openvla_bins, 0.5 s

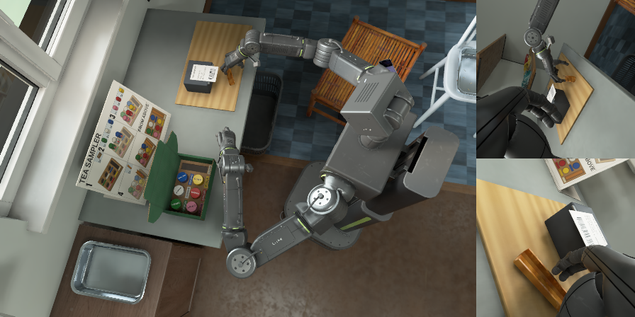R -20 -402 1423, 5 11 99, -96 29 2, 64, tips 13 1 105, 20 78 105, 5 78 105, -8 34 56, -18 33 50. L -52 -59 1171, -35 6 93, -16 98 -13, 46, tips 13 -10 104, 20 -69 105, 5 -69 105, -9 -34 56, -18 -33 50. Base. Camera 2095, -10 -29 -95

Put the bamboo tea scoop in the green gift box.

125 132 137 128 128 128 204 128 128 128 128 128 128 128 128 128 128 128 128 128 128 128 128 128 128 128 128 128 147 128 128 128 128 128 128 128 128 128 128 128 128 128 128 128 128 128 128
